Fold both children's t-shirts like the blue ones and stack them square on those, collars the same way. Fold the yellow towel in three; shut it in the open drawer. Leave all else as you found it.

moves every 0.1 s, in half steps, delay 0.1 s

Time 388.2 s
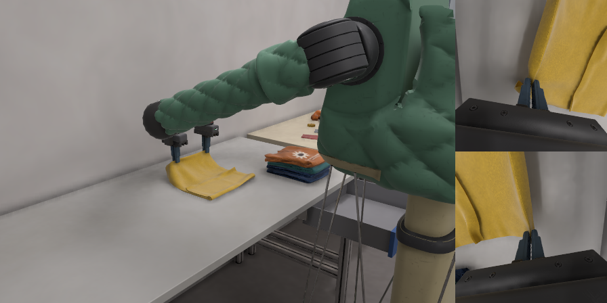C518 R475647716497600496423500564004e596548703 L445647683504600504577500436005e454569555

R495468504 L494468502
R497474502 L496472501
R498482501 L497482500
R499488498 L499488498
hold
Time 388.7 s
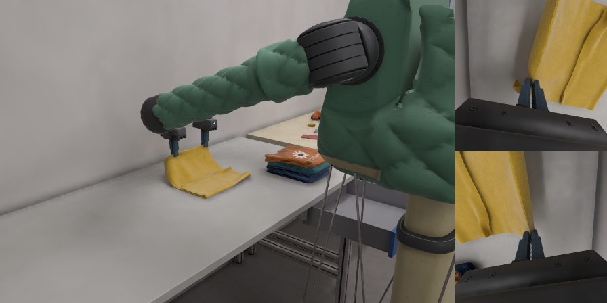C518 R474641718497600496423500564004e596546703 L444641684504600504577500436005e453565555

hold
R500496497
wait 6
R504494495501500502500 L502496493501500502500
R507492492 L506494491
R513490488502500503500 L512490486501500502500
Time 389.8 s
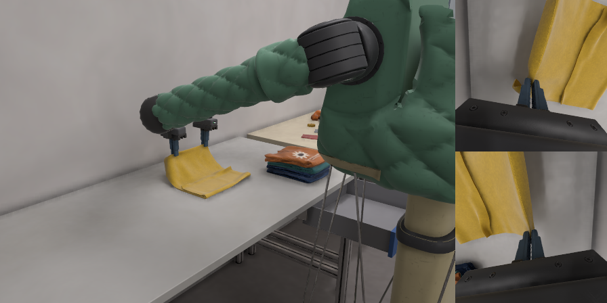C518 R474641717496600496423499564004e596545704 L444641683503600504577501436005e452565555

R520486483504500502500 L519486481502500503500
R528484477505500504500 L527484475504500505500
R531484472504500505500e519496506 L531484472504500505500
R535486469504502505500 L533486468505500506500
R536486468505502506500 L537488465505500506500
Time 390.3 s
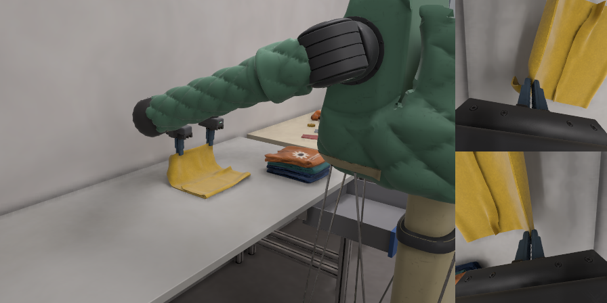C518 R480638712492600500424494564004e605543706 L451638678499600507577505436005e448566548

R539492466505500506500 L538490464505500506500
R539492466505500506500 L539490466506500505500e493506483
R538494467506500505500 L537494465506500505500
R539496466508500507500 L537496465505500506500
R538502464506500508500 L537502465506500508500
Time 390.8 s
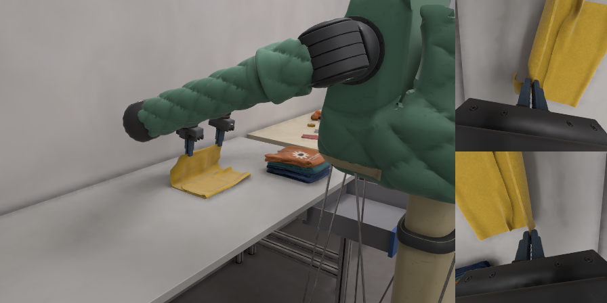C518 R491636703486599505424486564004e618541709 L461636669493599513576514437005e443567538

R538508467506500508500e526508501 L538508467506500508500
R536514468508500507500e520508500 L535516467506500508500
R536518468508500507500e522514499 L535518467508500507500
R533520471506500508500e520520497 L532520469508500507500
R533524471506500508500e518518497 L532524469505500506500
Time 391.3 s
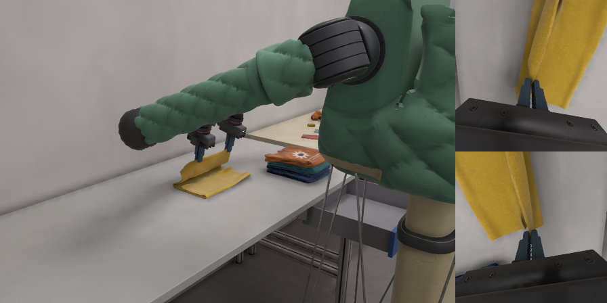C518 R501640695479597511426477563004e629542710 L471640661486597519575523438005e442570530

R531526472506500505500 L531526472505500506500
R530530473506500505500 L530528473505500506500
R528534474505500506500 L527534473505498506500
R525534477505500506500 L524534475504498505500
R523536481 L522536479504500505500
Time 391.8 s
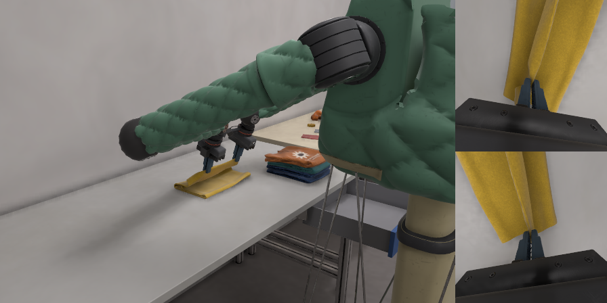C518 R509649688473595516428469562004e636547709 L479649654480595523574530439005e443576525

R518534484504500502500 L519534481504500505500e510518500
R515530487504500502500 L515532484
R512522489502500503500 L509524488501500502500
R508516491 L506516491501500502500
R505508494501500502500 L504508495
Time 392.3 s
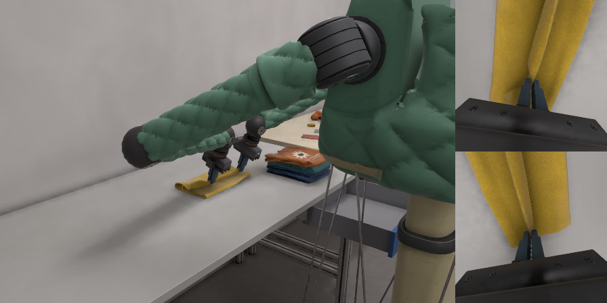C518 R513658685471594518429466561004e639552708 L483658650477594525572534440005e445581523

hold
hold
hold
R503498498 L504498492
R505498496 L509498488502500499500
R506498495 L510498487
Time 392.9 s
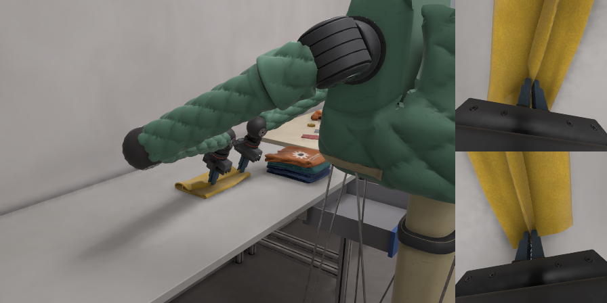C518 R514659684470594518429466561004e639553708 L484659650477594525572534440005e445582523

R508498494 L509498488
hold
hold
hold
R500498497502500499522 L499498496501498502521
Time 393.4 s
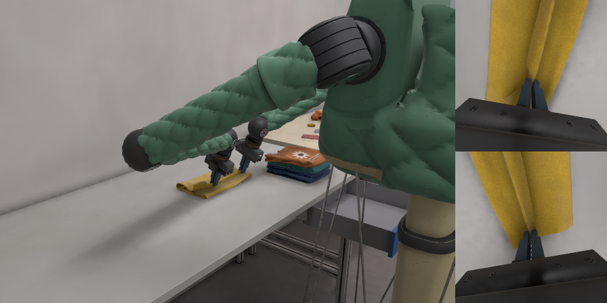C518 R515659684470594518429466561004e640553708 L486659648478594526572534440005e445583521

hold
R504496495499500496500 L501496494498500497500
R507496492495500494500 L505496494495500494500
R512496489492500489500 L512496489490500490500
R517496485488500484500 L518498484487502485500
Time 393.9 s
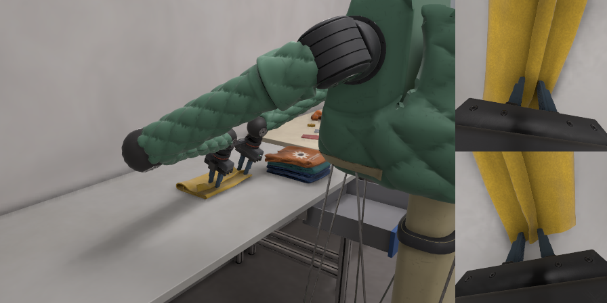C518 R516659683474595516427470562026e639553708 L486660647480595523574530440026e445583521

R520496480485500483500e475490503 L521496482487502482500
R524498475484500482500 L523496478487500482500
R524494475484500482500 L525496477485500483500
R522492476487500482500 L526494478485500483500
R523492478489498486500 L525492479487500485500e504498512
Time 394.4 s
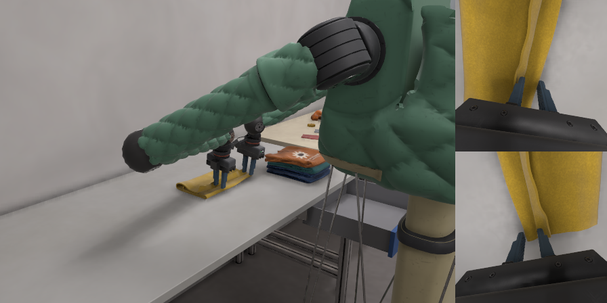C518 R522659678490599502424491565026e637550709 L492659642496599510577510436026e445583522

R522488479490498490500 L519488479490500487500
R514474482495500494500 L509474476
R506458481 L497460470
R495444484 L479442465
R483436487 L465436463
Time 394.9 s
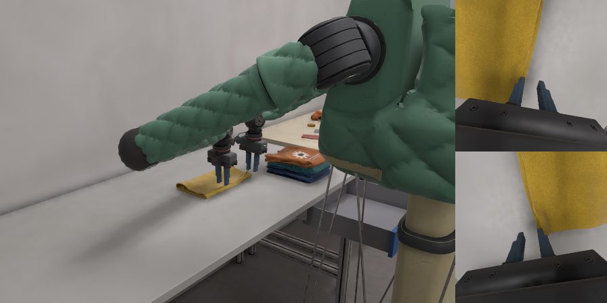C518 R525652673497600497423499564026e637547709 L495652636503600505577501436026e443581519

R475436493e476478505 L455436466
R470440497e471478504 L450440472
R476458501e474488502 L459458481
R483474500 L470476487
R492486499 L484486492
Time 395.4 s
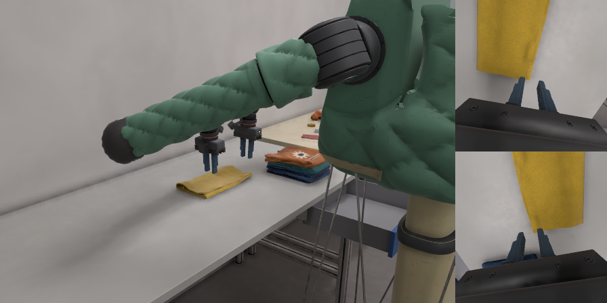C518 R519638672497600497424500564026e635541710 L483639629503600505577501436026e436572509

hold
R500498497 L500498497
hold
L500498497
hold
R499502496500500500527 L503502500501500502527
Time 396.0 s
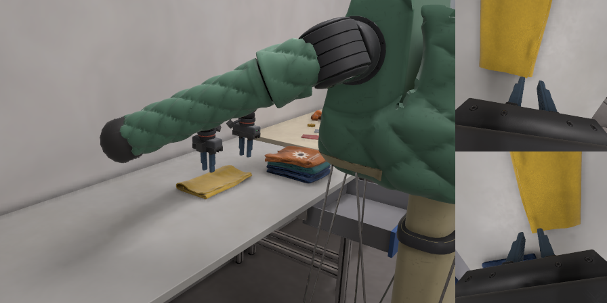C518 R518638673497600497423500564026e634541710 L482638628503600505577501436026e436571508

R496514495502500503500 L505514506501500504500
R496528495505500506500 L508528511502502506500
R494542495508500507500 L509540516506502508500
R492548496509500508500 L507548517507500510500
R495550496509500508500 L504550512507500510500
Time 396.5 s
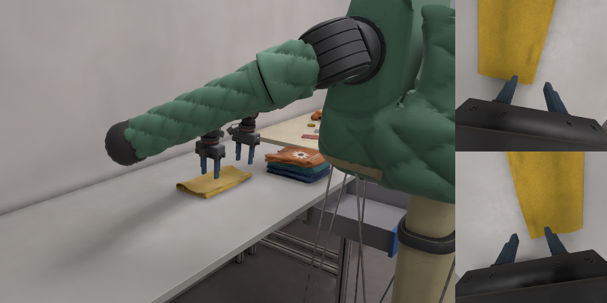C518 R516646672493600501424494564053e633544710 L483645632498600507576506436053e438574510

R495550496509502508500e481526494 L502550506507500510500e513520515
R496550498 L498550501505500506500
R497544500504500505500 L496544501504500505500
R497532500 L497534500
R500518500 L500520497501500502500
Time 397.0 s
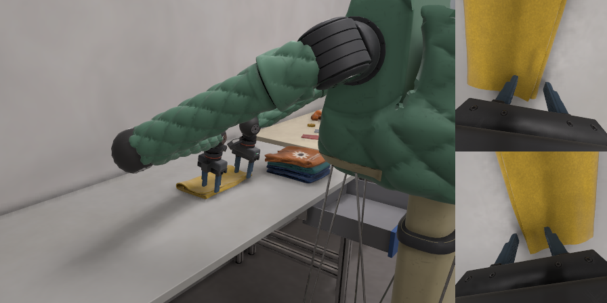C518 R515660672487599506425486564053e630551708 L483659634491599511576514436053e441580512

L502506499
R500498497
hold
hold
L500498497
R499500498 L500500497
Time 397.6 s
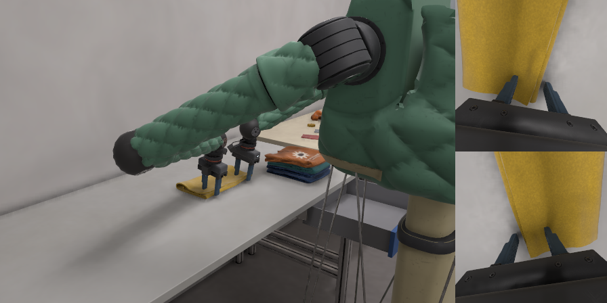C518 R515661672487599506425486564053e630553708 L483661634491599512576514436053e442582512

R499502498 L499502498
R500502497 L499502498
R500502497 L500502497
R500504497 L500504497
R499504498 L499504498
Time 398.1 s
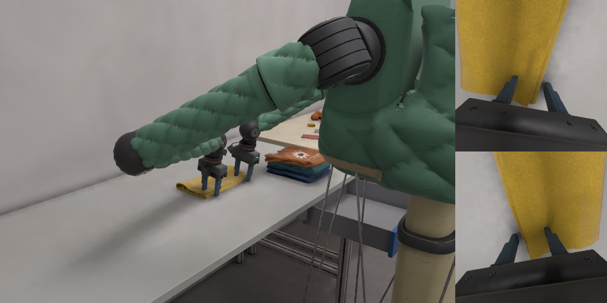C518 R515663672487599506425486564053e630553708 L483663634491599512576514436053e442582512

R499502498 L499502498
R500502497 L500502497
hold
hold
R499502498503500500493 L498500501501500502493
R496502501505500504500 L495500504505498504500
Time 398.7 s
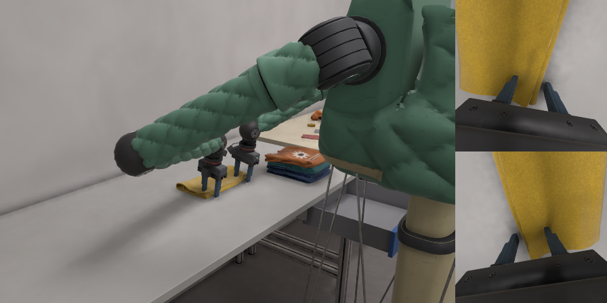C518 R515663673486599506425486564053e629554707 L483663634491599512576515436053e442582513

R492502506506500508500 L491500504506498505500
R492502506506500508493 L491500504506500508493
R490502507508500507500 L489502506506500508500
R489500506509500508493 L490500507508500507493
R488502507507500510500 L489500508508500507500
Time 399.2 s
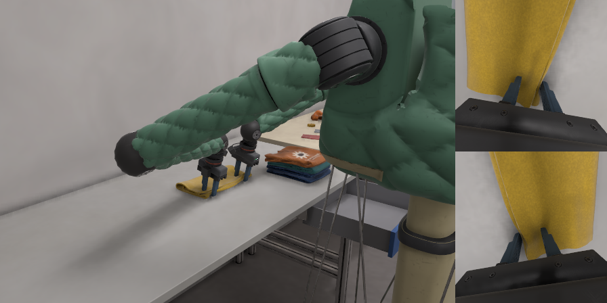C518 R513663674482598512425479563040e630554707 L481663636485598516575522437040e442583512

R489500506507500510493 L492500506508500507493
R489500506506500508500 L494500505506500505500
R496498501504500505493 L497500500502500503493
L499500498
R500498497498500501493 L500498497501500502493
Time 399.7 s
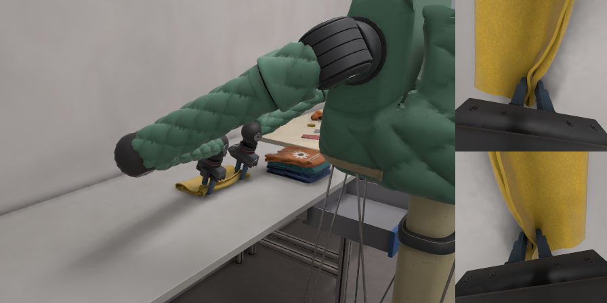C518 R511663676476596516427471562020e631556707 L479663638481596521574528439020e442583512

hold
R502498496500500500494 L502502496500500500494
hold
R502500496500500500496 L502502493499500498496
hold
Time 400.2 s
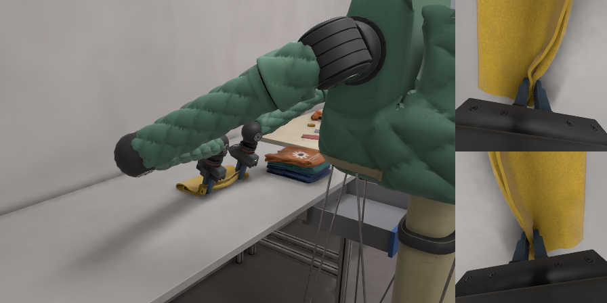C518 R511663676475595516427470562010e631556707 L479663638479595522573530439012e442583512

L501504494500500500496
hold
R502498496500500497497
hold
R502500496499500498497
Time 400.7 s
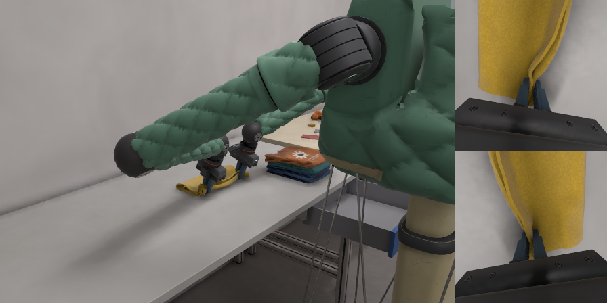C518 R511663676475595517427470562009e631556707 L479663638479595522573530439011e442583512

hold
hold
R503494498 L504498495
R503488498 L504492495
R504476495 L502480493
R505460494500500500497 L504464492499500498497
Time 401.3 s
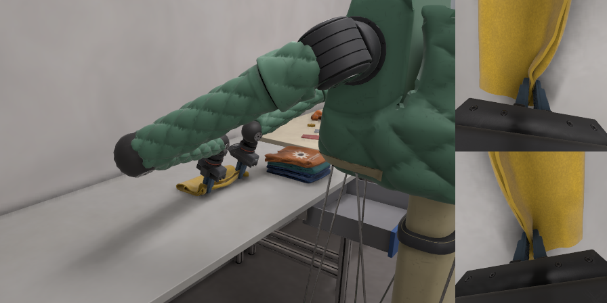C518 R511662676475596516427471562009e631555707 L479662638480595522573530439010e442583512

R506446495 L507446492499500498497
R510436493499500498500 L507434492499500498497
R508432491e503470508 L506432491497498500497
R508428491498500497500e500468507 L507432490496500498497
R510430490e503466508 L508430491498500497497
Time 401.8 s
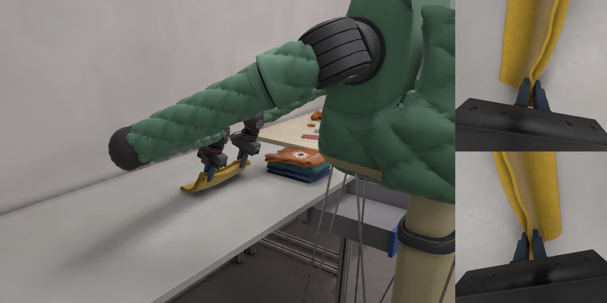C518 R513648675476596516427471562009e635549709 L480648636481596520574528439010e439577511

R510432490498500497500 L510432490498500497497
R510432490498500497500 L510432487498500497497
R510432490498500497500 L512432489498500497497e488468511
R510430487498498497500 L512430489496500498497
R513432488499500496500 L510432487496500498497
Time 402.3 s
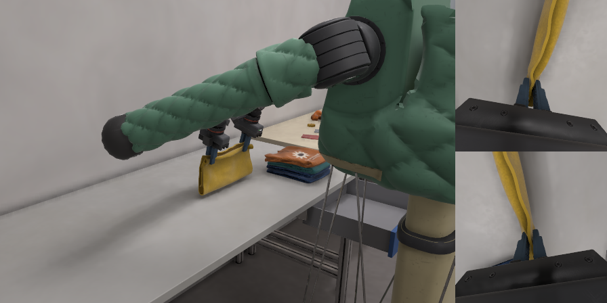C518 R515629673478597513426475563009e639540711 L483630634484597518575524438010e435569511

R513432488499500496500 L512434486498500497497
R512432486498500497500 L512432486499500498497
R514432485e502470503 L514432485499500498497
R515432484499500498500 L514434485499500498497
R515438487498500497500 L513438488498500497497
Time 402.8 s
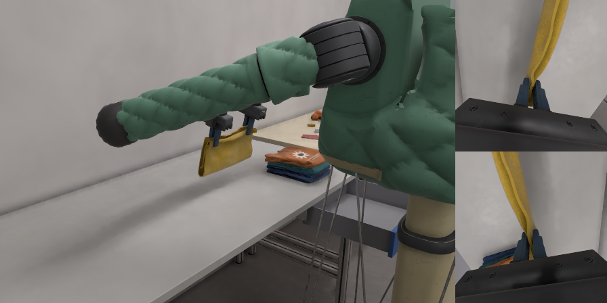C518 R519611669480597511426478563009e643532712 L486612631485598517575522438010e433562512

R512448489 L512450489496500498497
R508460491 L510460490497500500497
R506474491 L506474491499500498497
R502486493 L502486493500500500497
R502492496500500497500 L499494496500500500497
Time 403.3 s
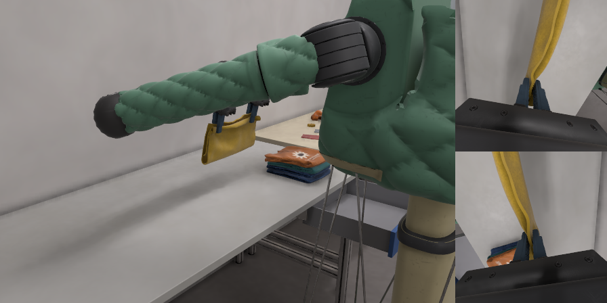C518 R522599667481598510425479563009e646527712 L489599629487598515576520438009e431557513

R500496497 L500496497500500500497
L500498497500500500497
hold
L502498496499500498497
L502498496499500498497
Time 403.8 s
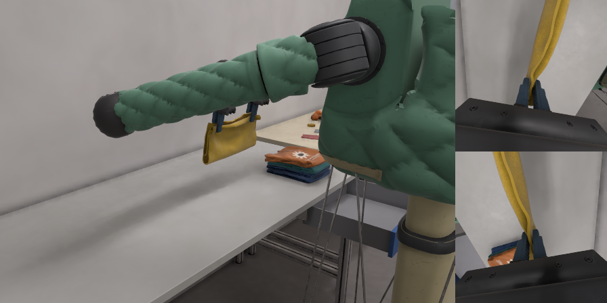C518 R522599667482598511425480563009e645527712 L489599629487598516576520438009e431557513

L499498496500500500497
L499496496500500500497
hold
hold
hold
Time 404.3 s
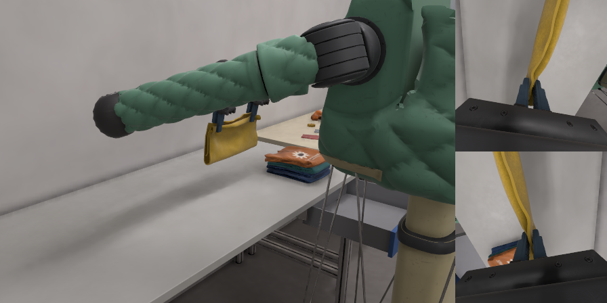C518 R522599667482598511425480563009e645527712 L489599629487598515576520438009e431557513

L500498497500500500497
hold
hold
hold
hold
